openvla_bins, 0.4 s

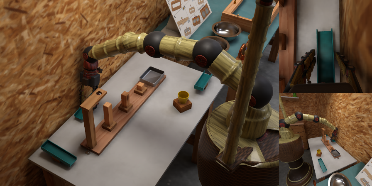R -267 55 1972, -13 87 48, -87 -33 36, 64. Base. Camera 1415, 0 -73 -68

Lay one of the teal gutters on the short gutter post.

127 129 128 130 128 127 46 128 128 128
